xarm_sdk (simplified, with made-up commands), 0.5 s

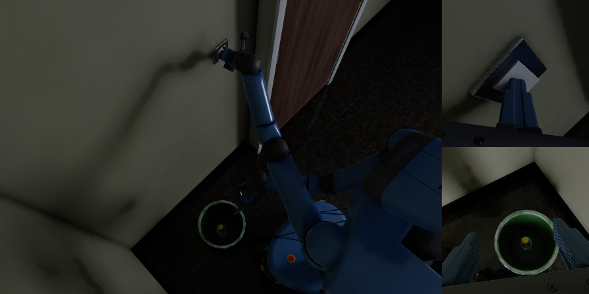R 485 222 678, 22 64 -73, 95 -32 0, 94. L 820 -91 1255, 79 -19 -58, -58 -53 -62, 0. Camera 173 505 2320, 32 -26 -91, -71 -70 -5
right.set_servo_cartesian([484.7, 222.4, 677.8, 179.8, -42.8, 71.8])
right.set_gripper_position(847)
left.set_servo_cartesian([820.4, -91.3, 1254.7, -133.1, -32.1, -77.2])
left.set_gripper_position(0)

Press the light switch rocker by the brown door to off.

right.set_servo_cartesian([486.8, 222.1, 676.7, 179.9, -42.8, 71.7])
left.set_servo_cartesian([763.9, -91.3, 1249.8, -132.7, -32.2, -76.9])
left.set_gripper_position(329)
